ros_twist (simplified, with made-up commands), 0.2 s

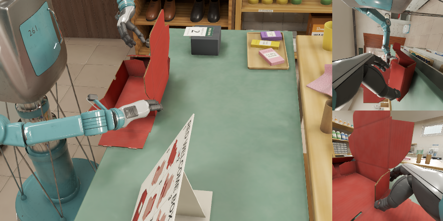R 500 -126 890, 1 72 -69, 91 28 30, 76, tips 16 2 124, 21 93 125, 5 93 125. L 403 181 974, 61 -38 -70, 21 93 -31, 73, tips 15 -3 124, 21 -91 125, 4 -91 125. Base. Camera 836 -1095 1690, -21 76 -62, 98 20 -7

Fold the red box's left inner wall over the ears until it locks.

right_twist: {linear: {x: 0.000, y: 0.000, z: 0.000}, angular: {x: 0.00, y: 0.00, z: 0.00}}
right_gripper: {position: 0.073}
right_thumb: {thumb_x: -0.005, thumb_y: 0.000, thumb_z: 0.000}
right_index: {index_x: 0.000, index_y: 0.000, index_z: 0.000}
right_middle: {middle_x: 0.000, middle_y: 0.000, middle_z: 0.000}
left_twist: {linear: {x: 0.000, y: 0.000, z: 0.000}, angular: {x: 0.00, y: 0.00, z: 0.00}}
left_gripper: {position: 0.073}
left_thumb: {thumb_x: 0.000, thumb_y: 0.000, thumb_z: 0.000}
left_index: {index_x: 0.000, index_y: 0.000, index_z: 0.000}
left_middle: {middle_x: 0.000, middle_y: 0.000, middle_z: 0.000}
cmd_vel: {linear: {x: 0.000, y: 0.000}, angular: {z: 0.00}}
